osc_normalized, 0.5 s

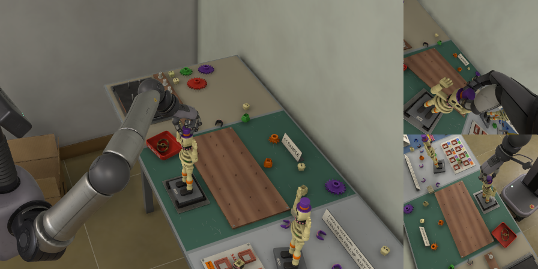R 553 -60 255, 2 1 -100, 97 -24 2, 15, tips 12 25 104, 21 52 105, 5 53 104, -8 36 47. Base. Camera -61 -1037 1245, 43 62 -66, 83 -56 1

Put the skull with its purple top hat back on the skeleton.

[-0.003, 0.000, -0.008, -0.002, -0.005, 0.000, 0.99, 0.000, 0.000, 0.000, 0.000, 0.000, 0.000, 0.000, 0.000, 0.000, 0.000, 0.000, 0.000, 0.000, 0.000, 0.000]
